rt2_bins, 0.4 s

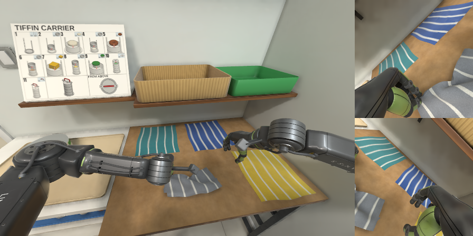R 385 -281 930, 1 0 -100, 99 12 0, 46, tips 15 16 124, 24 78 126, 7 77 125, -10 40 66, -21 39 59. L 408 -23 820, 1 1 -100, -99 15 -1, 0, tips 17 -34 124, 24 -46 124, 4 -42 123, -10 -43 56, -22 -41 51. Base. Head -9 34. Camera 109 -15 1322, 81 -12 -57, -15 -99 0

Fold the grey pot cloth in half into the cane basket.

0 128 128 128 128 128 128 132 128 128 128 128 128 128 128 128 128 128 128 128 128 128 128 139 131 120 128 128 128 255 128 128 128 128 128 128 128 128 128 128 128 128 128 128 128 128 128 128 128 128
